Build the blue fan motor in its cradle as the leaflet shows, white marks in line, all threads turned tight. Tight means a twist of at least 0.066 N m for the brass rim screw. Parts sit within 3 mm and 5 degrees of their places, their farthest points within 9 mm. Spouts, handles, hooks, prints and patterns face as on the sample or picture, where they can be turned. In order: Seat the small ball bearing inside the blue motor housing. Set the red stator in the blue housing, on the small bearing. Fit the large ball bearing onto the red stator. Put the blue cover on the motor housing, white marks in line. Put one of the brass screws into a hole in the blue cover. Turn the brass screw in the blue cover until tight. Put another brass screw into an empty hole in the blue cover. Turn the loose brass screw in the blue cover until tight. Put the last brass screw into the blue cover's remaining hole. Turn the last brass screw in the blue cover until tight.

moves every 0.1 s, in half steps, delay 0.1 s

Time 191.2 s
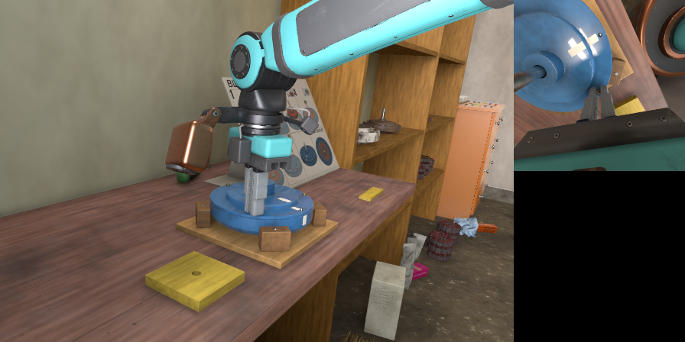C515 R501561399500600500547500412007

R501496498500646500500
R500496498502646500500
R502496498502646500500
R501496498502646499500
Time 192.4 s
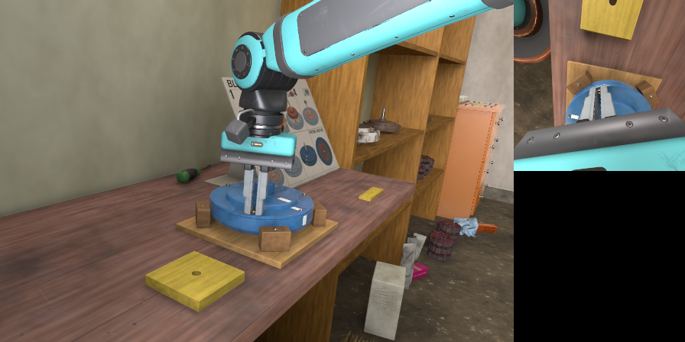C515 R501561399500600500404500527007

R502496499500646500500
R502496499500646500500
R501496498500646500500
R501496498500646500500
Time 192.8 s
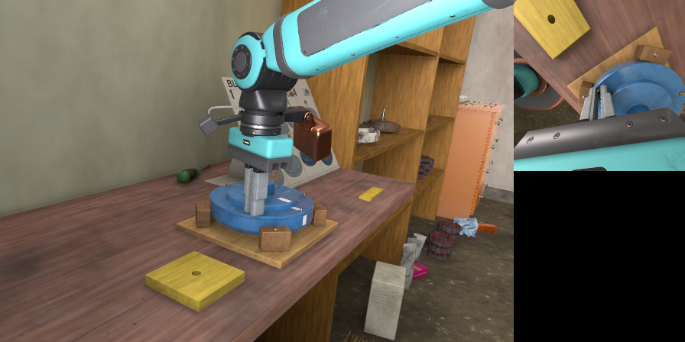C515 R501561399500600500451499587007

R501496498498644499500
R500496498498636500500
R502496498498620500500
R501496498498584500500
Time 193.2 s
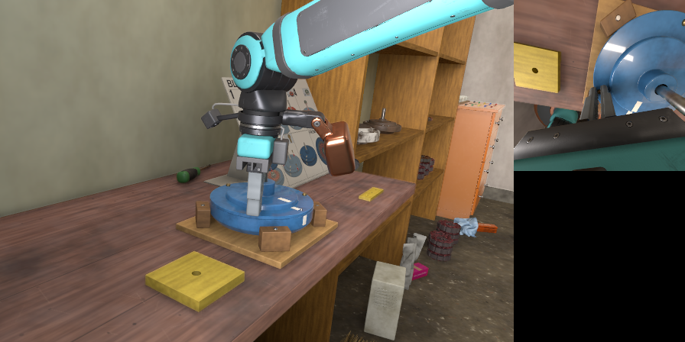C515 R501561399500600501525499597007

R502496499500542500510
R502496499500484500506
R502496499500436500500
R502498499500394500500
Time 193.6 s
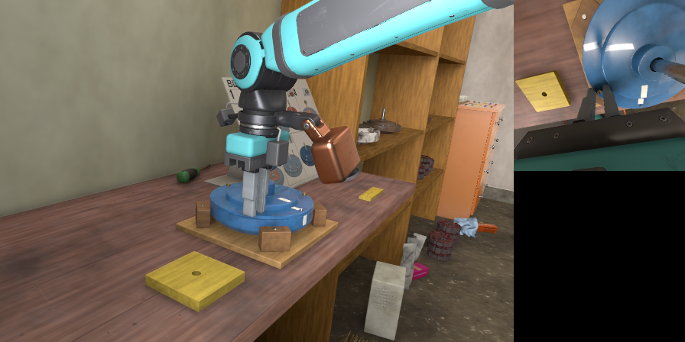C515 R501561399500600500555500584013

R501498497500366500500
R499498498500352500500
R500498498500346500500
R500498498500344500500
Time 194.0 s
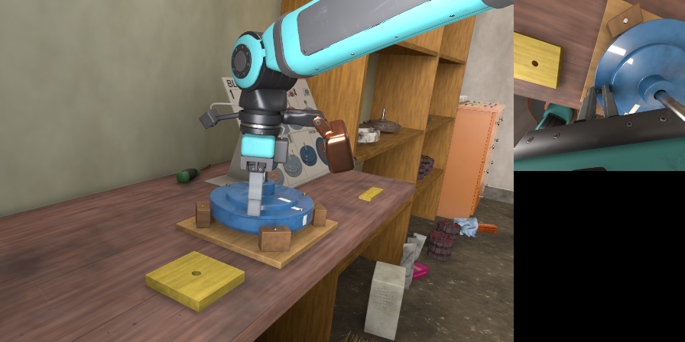C515 R501561399500600500506500600013

R500498498500342500500
R501498498502342501500
R501498498502342501500
R502498499501344502500
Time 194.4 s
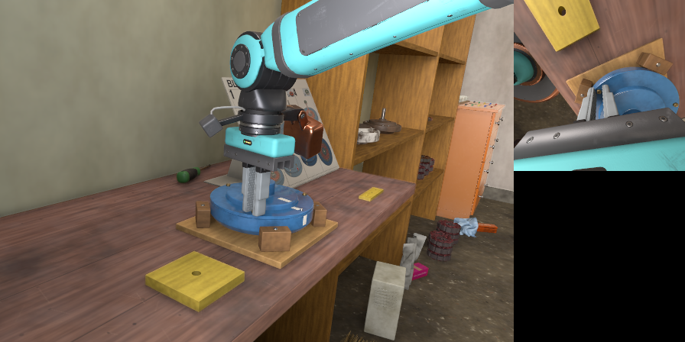C515 R501561399500600499423500564013

R502496499502344499500
R502498499502344499500
R502498498500344500500
R502498498500342500500
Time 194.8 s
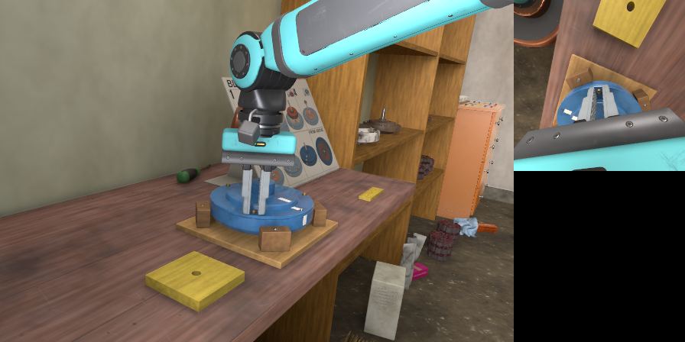C515 R501561399500600500401500486013

R501498498500342500500
R501498498500342500500
R501498499500344500500
R502498499498344501500
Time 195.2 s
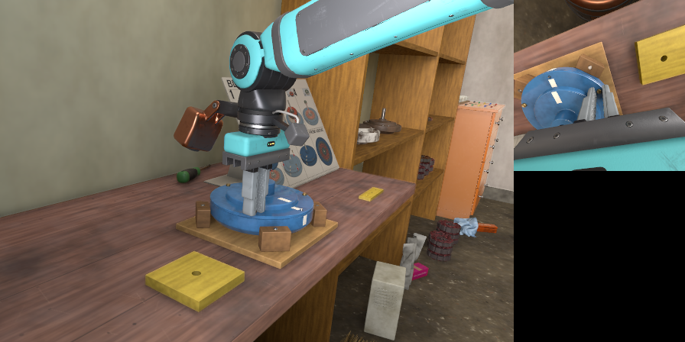C515 R501561399501600501445501417013

R502498499498344501500
R502498500498342500500
R500498498500342500500
R500498498500342500500
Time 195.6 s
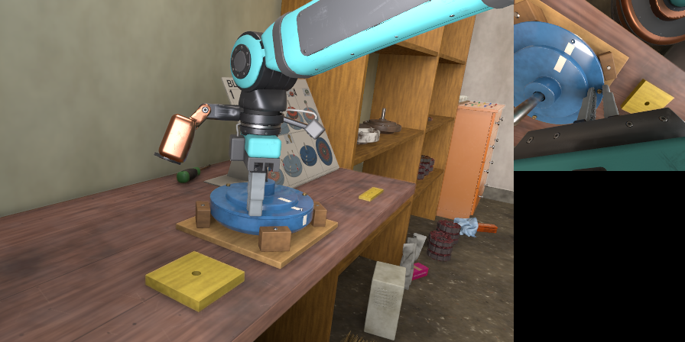C515 R501561399500600500525500403013

R501498498500344500500
R501498498500344500500
R502498499500346500500
R501498497499354498500
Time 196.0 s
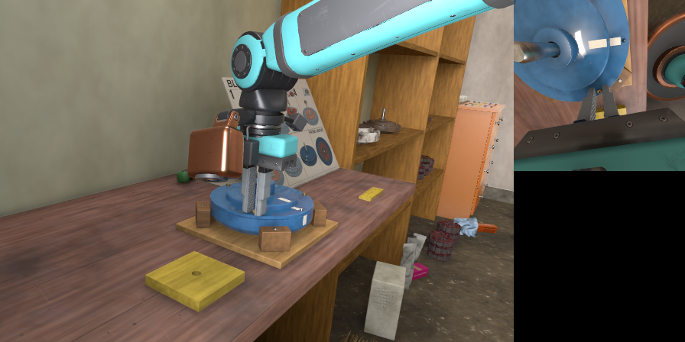C515 R501561399500600500589500453013

R501498498499372498500
R500498498500410498500
hold
hold
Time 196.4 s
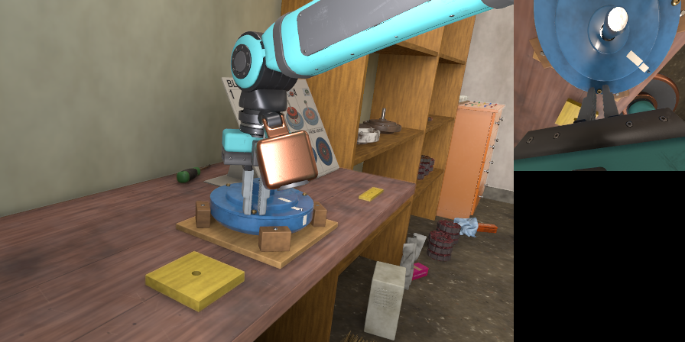C515 R501561399500600500597500522013

hold
R503496499500498500500
hold
hold
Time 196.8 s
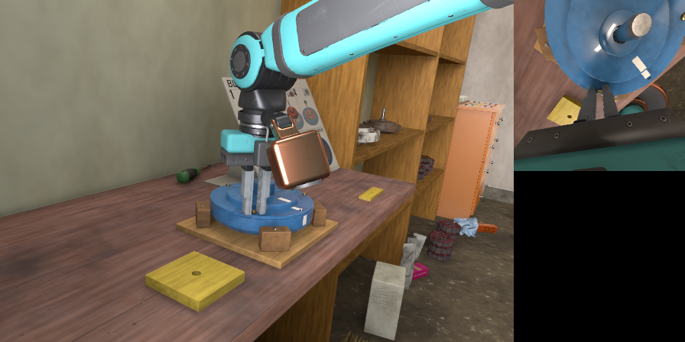C515 R501561399500600500595500531013

R501498498
R500498500502506501487
R500498500502532501500
R501498498500566500500
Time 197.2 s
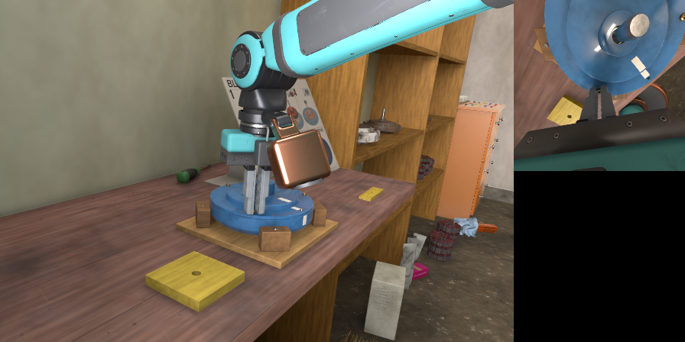C515 R501560399500600500595500531007

R501498498500600500500
R500498498500624500500
R500498498500638500500
R500498498500644502500
